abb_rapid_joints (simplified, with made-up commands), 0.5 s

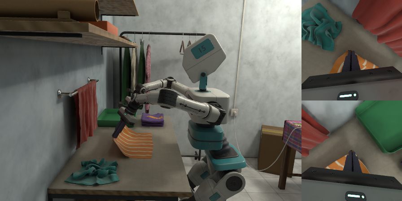R joints 113 53 -113 99 -99 63 91, 600 -292 849, 50 -1 -87, -58 -74 -33, 2. L joints 113 26 -113 95 -99 65 113, 602 113 849, 50 0 -86, 58 -75 33, 2. Torso joints 202. Base. Camera 397 1457 1349, 0 -98 -20, -100 0 3
T_ROB_R: MoveAbsJ [113.4,53.0,-112.8,99.0,-99.3,63.4,91.1], v10, fine, tool0;
T_ROB_R: g_MoveTo 2.1;
T_ROB_L: MoveAbsJ [113.4,26.4,-112.8,94.5,-99.0,64.9,113.1], v10, fine, tool0;
T_ROB_L: g_MoveTo 2.4;
Set_torso [202.3];
Set_base [0.0,0.0,0.0];

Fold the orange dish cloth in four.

T_ROB_R: MoveAbsJ [115.8,58.7,-112.3,109.4,-100.2,67.5,95.2], v100, fine, tool0;
T_ROB_R: g_MoveTo 5.2;
T_ROB_L: MoveAbsJ [116.2,29.6,-112.4,104.6,-98.4,68.1,119.2], v100, fine, tool0;
T_ROB_L: g_MoveTo 0.0;
